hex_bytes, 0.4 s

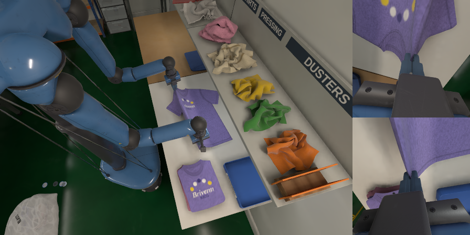R 105 899 372, 11 99 3, 94 -11 33, 4. L -38 899 776, 11 99 2, -94 11 -32, 5. Base. Camera 1002, -3 86 51, 100 3 0

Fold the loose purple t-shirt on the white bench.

87E8005A36B27E6895FFF7836F05C794E82389BEE6800800800
